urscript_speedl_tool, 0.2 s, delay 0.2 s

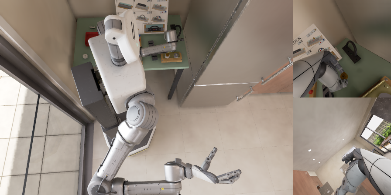R 353 793 24, 79 -13 60, 52 -37 -77, 104, tips 9 -10 133, 25 112 135, 7 113 135, -11 113 131. L 205 1179 938, 0 100 0, 0 0 -100, 9, tips 16 -33 134, 17 -67 135, 7 -48 67, -11 -47 60. Base. Camera 1263, 2 93 36, 100 -2 0

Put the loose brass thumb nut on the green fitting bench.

speedl(in_tool([0.000, 0.000, 0.000, 0.00, 0.00, 0.00]), a=5) # right
rq_move(0) # right
set_thumb([0.000, 0.000, 0.000]) # right
set_index([0.000, 0.000, 0.000]) # right
set_middle([0.000, 0.000, 0.000]) # right
set_ring([0.000, 0.000, 0.000]) # right
speedl(in_tool([-0.025, -0.021, 0.114, 0.00, 0.01, 0.28]), a=5) # left
rq_move(255) # left
set_thumb([0.000, 0.000, 0.000]) # left
set_index([0.000, 0.000, 0.000]) # left
set_middle([0.000, 0.000, 0.000]) # left
set_ring([0.000, 0.000, 0.000]) # left
set_base([0.000, 0.000, 0.00])
